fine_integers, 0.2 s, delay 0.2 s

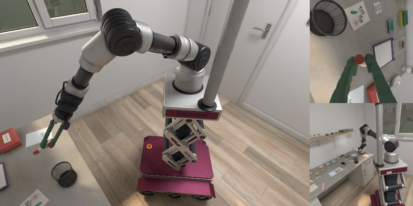R 660 367 185, 48 43 -76, 52 56 64, 15. Camera 180 740 825, 3 -73 -68, -100 -7 3
65959,36686,18521,10068,25050,8885,1542

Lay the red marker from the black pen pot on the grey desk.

68574,35180,14551,4224,24454,7338,866
